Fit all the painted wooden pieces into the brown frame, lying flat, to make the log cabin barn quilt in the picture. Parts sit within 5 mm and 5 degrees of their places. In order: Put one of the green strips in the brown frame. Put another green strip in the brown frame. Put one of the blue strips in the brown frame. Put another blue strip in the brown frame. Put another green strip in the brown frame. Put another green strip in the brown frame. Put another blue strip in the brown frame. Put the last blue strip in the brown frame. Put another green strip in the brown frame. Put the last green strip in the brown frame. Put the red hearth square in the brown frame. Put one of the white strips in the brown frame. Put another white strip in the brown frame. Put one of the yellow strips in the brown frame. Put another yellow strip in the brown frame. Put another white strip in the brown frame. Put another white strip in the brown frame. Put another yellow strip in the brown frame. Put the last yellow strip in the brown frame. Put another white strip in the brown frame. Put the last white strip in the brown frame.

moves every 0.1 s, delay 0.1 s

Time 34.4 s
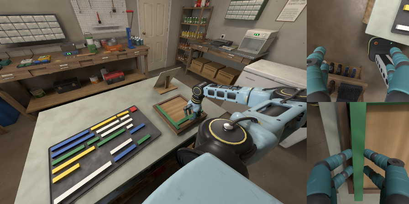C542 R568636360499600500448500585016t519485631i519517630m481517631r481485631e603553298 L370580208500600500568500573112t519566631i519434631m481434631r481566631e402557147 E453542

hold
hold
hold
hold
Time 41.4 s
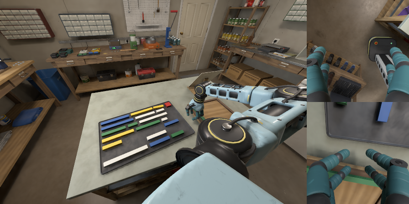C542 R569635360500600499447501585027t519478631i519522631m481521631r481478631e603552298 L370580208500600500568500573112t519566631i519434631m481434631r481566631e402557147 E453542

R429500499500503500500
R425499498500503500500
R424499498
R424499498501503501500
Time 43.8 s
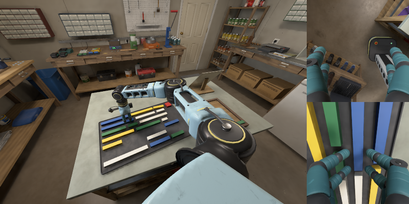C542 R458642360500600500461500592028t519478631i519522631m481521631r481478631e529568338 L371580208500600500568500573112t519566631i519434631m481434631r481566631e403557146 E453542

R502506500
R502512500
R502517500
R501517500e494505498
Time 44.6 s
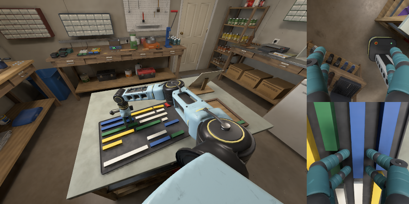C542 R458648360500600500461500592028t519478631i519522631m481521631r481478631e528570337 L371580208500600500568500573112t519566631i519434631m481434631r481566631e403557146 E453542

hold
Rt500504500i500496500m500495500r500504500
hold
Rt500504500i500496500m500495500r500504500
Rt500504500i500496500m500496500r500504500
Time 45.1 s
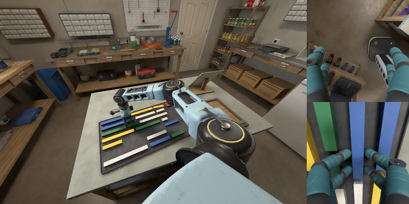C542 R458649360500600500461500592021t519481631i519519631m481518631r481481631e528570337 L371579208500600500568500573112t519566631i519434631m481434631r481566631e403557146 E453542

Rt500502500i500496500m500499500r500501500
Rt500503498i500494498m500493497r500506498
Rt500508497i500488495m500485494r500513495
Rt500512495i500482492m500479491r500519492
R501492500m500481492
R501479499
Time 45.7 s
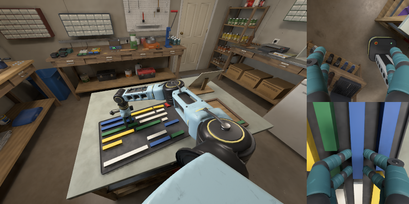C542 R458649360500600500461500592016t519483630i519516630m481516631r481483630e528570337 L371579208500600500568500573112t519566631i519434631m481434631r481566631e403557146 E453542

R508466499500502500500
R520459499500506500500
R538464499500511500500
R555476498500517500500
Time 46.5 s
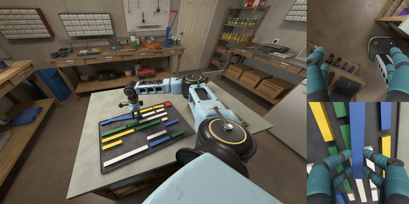C542 R477635359500600501481499598016t519483630i519516630m481516631r481483630e550564339 L371579208500600500568500573112t519566631i519434631m481434631r481566631e403557146 E453542

R577500496499525499500
R577500496499525499500
R577500496499524499500
R577500497499524500500
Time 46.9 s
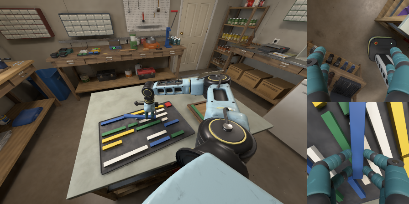C542 R500635358500600501507499600016t519483630i519516630m481516631r481483630e571561333 L371580208500600500568500573112t519566631i519434631m481434631r481566631e403557146 E453542

R577500497499525500500
R577499497500525500500
R576500496500525499500e544489456
R576499496500524499500
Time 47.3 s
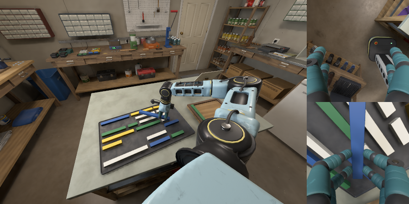C542 R524635357499600500533500594016t519483630i519516630m481516631r481483630e588557321 L371580208500600500568500573112t519566631i519434631m481434631r481566631e402557146 E453542

R575500496499524499500
R576500496499524499500
R575500496500524500500
R576499496500524499500
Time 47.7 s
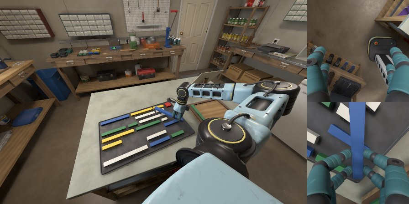C542 R547635357499600500556500583016t519483630i519516630m481516631r481483630e599553306 L370580208500600500568500573112t519566631i519434631m481434631r481566631e402557147 E453542

R576499496500524500500e516495461
R576499496500524499500
R575499497500525500500
R576500496500524499500
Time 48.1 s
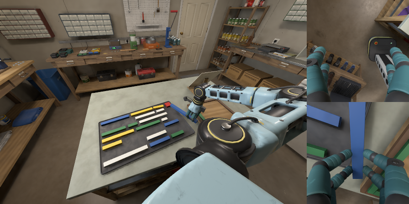C542 R571635356499600500576501565016t519483630i519516630m481516631r481483630e604551294 L370580208500600500568500573112t519566631i519434631m481434631r481566631e402557147 E453542

R575500496500524499500
R575500496500524499500
R566507497500521499500e503506488
R551519497500516500500
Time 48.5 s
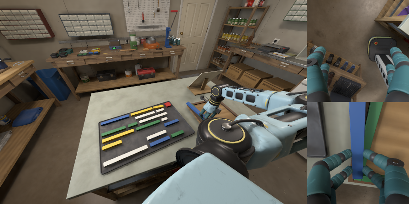C542 R594635355500600500590501543016t519483630i519516630m481516631r481483630e606550286 L370580208500600500568500573112t519566631i519434631m481434631r481566631e402557147 E453542

R532528497500510500500
R517529496
R507522497501502499500
hold
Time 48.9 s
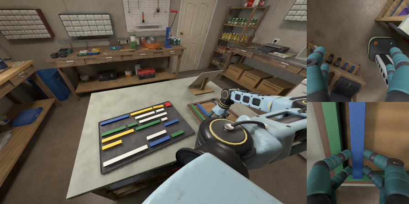C542 R607642354499600499596501530016t519483630i519516630m481516631r481483630e606553286 L370579208500600500568500573112t519566631i519434631m481434631r481566631e402557147 E453542

hold
hold
R500500499
R500500499
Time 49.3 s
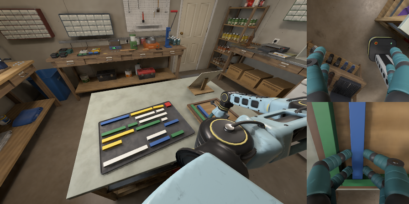C542 R608645354500600500596500529016t519483630i519516630m481516631r481483630e607554286 L370579208500600500568500573112t519566631i519434631m481434631r481566631e402557147 E453542

hold
hold
Rt500508498i500488496m500486495r500514495
Rt500503499i500496498m500495498r500505498
Rt500499500i500501500m500501500r500499500
Rt500497500i500503500m500503500r500497500
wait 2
R501499500499500502500i500501500m500502500r500499500
R503495500496500512500t500499500i500502500m500503500r500499500
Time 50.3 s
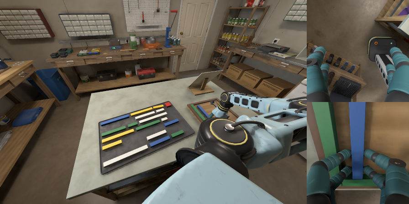C542 R608645353500600500596500529022t519480630i519519630m481519631r481480630e607554286 L370579208500600500568500573112t519566631i519434631m481434631r481566631e402557147 E453542

R504490500493500521500r500498500
R500491499494500521500t500498500
R492494498t500499501i500502501
R485497495499500507500t500499501
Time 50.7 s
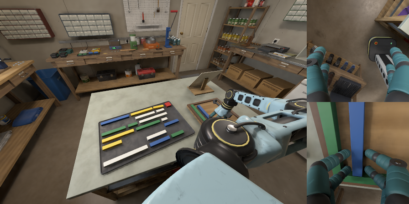C542 R608643353484599495594517528025t519479630i519521630m481521631r481479631e606557288 L370579208500600500568500573112t519566631i519434631m481434631r481566631e402557147 E453542

R480499493
R483499492
R488499492
hold
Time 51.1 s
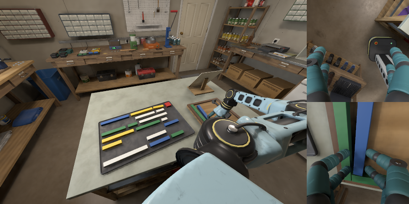C542 R603643352479597494593522528028t519478631i519522631m481522631r481478631e607557286 L370579208500600500568500573112t519566631i519434631m481434631r481566631e402557147 E453542

hold
hold
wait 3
R499500499i500499500
Ri500499499
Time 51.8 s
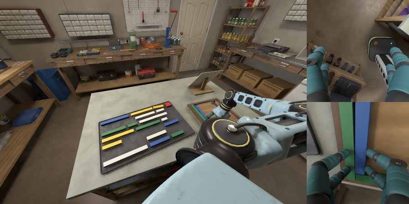C542 R602643351478597494593523528028t519478631i519523631m481522631r481478631e607557285 L370579208500600500568500573112t519566631i519434631m481434631r481566631e402557147 E453542

hold
hold
Ri500499500
R500498499
R501492499
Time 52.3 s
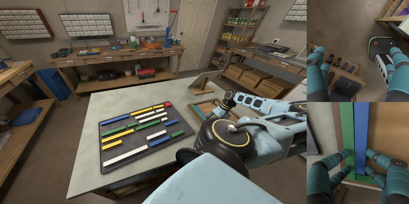C542 R601643351478597494593523528027t519478631i519522631m481522631r481478631e607557285 L370579208500600500568500573112t519566631i519434631m481434631r481566631e402557147 E453542

R503485500
R503480500
R502478500
R501483499i500501500
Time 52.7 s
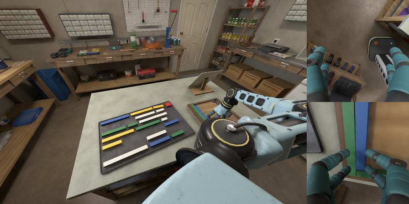C542 R602638351478597494593523528027t519478631i519521631m481522631r481478631e607555284 L370579208500600500568500573112t519566631i519434631m481434631r481566631e402557147 E453542

hold
hold
Rr500500501
hold
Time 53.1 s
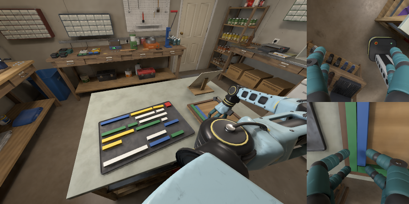C542 R602635351478597494593523528028t519478631i519522631m481522631r481478631e607554283 L370579208500600500568500573112t519566631i519434631m481434631r481566631e402557147 E453542

hold
B502502504
B507508516
B514517533
B520527549
B525534561
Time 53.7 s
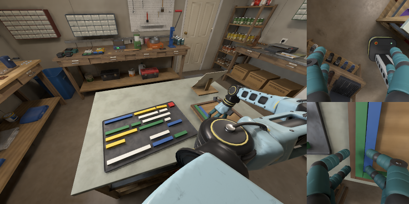C542 R601636350478597494593523528028t519478631i519522631m481522631r481478631e605554282 L370579208499600500568501573112t519566631i519434631m481434631r481566631e400557146 E453542

B528537568
B529538570
B528536567
B524532559
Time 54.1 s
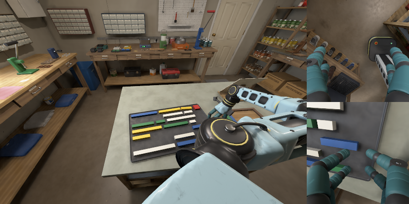C542 R602635350478597494593522528028t519478631i519522631m481522631r481478631e608554283 L370580208500600500568500573112t519566631i519434631m481434631r481566631e403557147 E453542

B519525546
B512516530
B506507515
R504502501 B508506515
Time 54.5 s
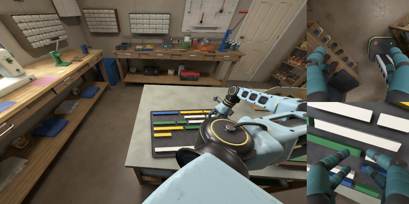C542 R603634351479598494593522528028t519478631i519522631m481522631r481478631e609554283 L371580208501600500568500573112t519566631i519434631m481434631r481566631e404557147 E453542

B516511529
B524518544
B526520548
B522516539
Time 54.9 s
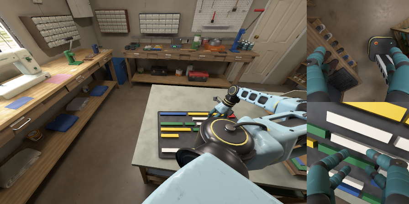C542 R601636351477597494593524528028t519478631i519522631m481522631r481478631e604554283 L370578208499600500568501573112t519566631i519434631m481434631r481566631e399557146 E453542

B512509522
hold
R509503499500500501500
hold
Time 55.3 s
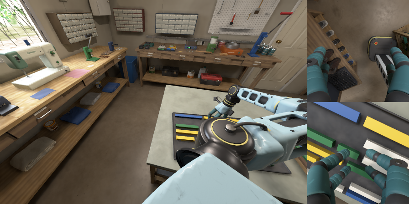C542 R604634350479598494593522528028t519478631i519522631m481522631r481478631e610554283 L371580208501600500568500573112t519566631i519434631m481434631r481566631e405557146 E453542

hold
hold
hold
hold
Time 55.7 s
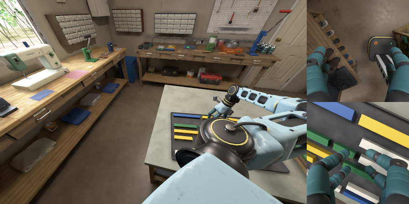C542 R602635351479597494593522528028t519478631i519522631m481522631r481478631e607554283 L370579208500600500568500573112t519566631i519434631m481434631r481566631e402557147 E453542

hold
hold
hold
hold
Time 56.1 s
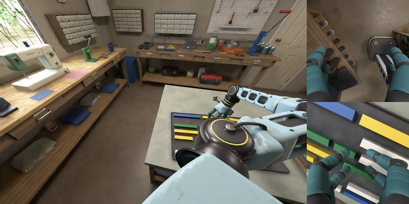C542 R602635351478597494593522528028t519478631i519522631m481522631r481478631e607554283 L370579208500600500568500573112t519566631i519434631m481434631r481566631e402557147 E453542

R488499506503489499500
R476499512506479497500
R464500519508467496500
R458500523509462495500
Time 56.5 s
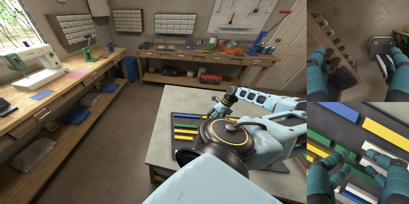C542 R599635352480598494591521537028t519478631i519522631m481522631r481478631e607554284 L370579208500600500568500573112t519566631i519434631m481434631r481566631e402557147 E453542

R454499525508458494500
R452499526508457494500
R452499525507457494500
R452500525506457494500e488504532
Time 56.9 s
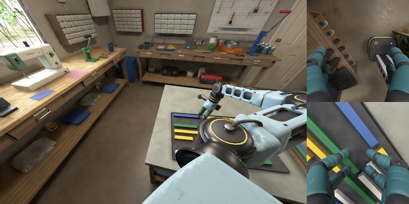C542 R586635360489599496568511573028t519478631i519522631m481522631r481478631e605553292 L370579208500600500568500573112t519566631i519434631m481434631r481566631e402557147 E453542

R453502525506457493500e485505535
R455506524505458493500e483507536
R466516518503468495500
R478523511502480497500
